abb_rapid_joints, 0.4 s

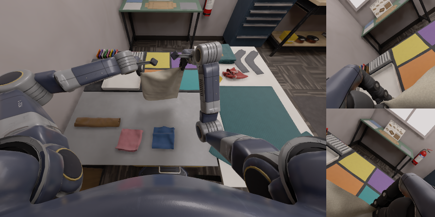R joints -5 40 -6 97 2 -89 10, 592 -102 1118, 19 10 -98, 98 7 20, 0, tips 15 42 126, 26 49 125, 5 49 126, -10 43 56, -22 41 51. L joints 37 83 -93 97 37 -73 77, 592 138 1080, 18 2 -98, -97 -14 -18, 0, tips 16 -38 125, 26 -49 125, 8 -49 126, -10 -43 56, -22 -42 51. Torso joints 685. Base. Head 0 60. Camera 101 1 1529, 50 0 -87, 0 -100 0
T_ROB_R: MoveAbsJ [-5.1,40.2,-6.4,97.5,2.5,-88.8,9.9], vmax, fine, tool0;
T_ROB_R: g_MoveTo 0.0;
T_ROB_R: Set_thumb [14.5,42.0,125.8];
T_ROB_R: Set_index [25.8,48.5,125.2];
T_ROB_R: Set_middle [5.4,48.6,125.8];
T_ROB_R: Set_ring [-10.0,43.3,55.8];
T_ROB_R: Set_little [-21.8,41.5,51.2];
T_ROB_L: MoveAbsJ [36.7,83.4,-92.9,96.9,37.0,-72.5,76.9], vmax, fine, tool0;
T_ROB_L: g_MoveTo 0.0;
T_ROB_L: Set_thumb [16.1,-38.0,125.1];
T_ROB_L: Set_index [26.2,-48.8,125.3];
T_ROB_L: Set_middle [8.0,-48.7,125.6];
T_ROB_L: Set_ring [-10.0,-42.8,55.9];
T_ROB_L: Set_little [-21.8,-42.1,50.6];
Set_torso [685.2];
Set_base [0.0,0.0,0.0];
Set_head [0.1,60.0];

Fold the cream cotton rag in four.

T_ROB_R: MoveAbsJ [-4.4,41.5,-6.2,93.2,2.3,-86.5,8.9], vmax, fine, tool0;
T_ROB_R: g_MoveTo 0.1;
T_ROB_R: Set_thumb [17.6,70.2,115.1];
T_ROB_R: Set_index [20.2,37.0,120.3];
T_ROB_R: Set_middle [4.9,36.2,119.1];
T_ROB_R: Set_ring [-10.2,43.6,55.6];
T_ROB_R: Set_little [-21.4,41.5,51.2];
T_ROB_L: MoveAbsJ [32.9,82.0,-92.9,91.8,35.3,-75.0,80.2], vmax, fine, tool0;
T_ROB_L: Set_thumb [17.2,-63.2,114.9];
T_ROB_L: Set_index [20.6,-37.8,120.6];
T_ROB_L: Set_middle [4.6,-37.2,119.1];
T_ROB_L: Set_ring [-9.9,-42.4,56.0];
T_ROB_L: Set_little [-21.2,-41.3,51.2];
Set_head [0.2,60.0];
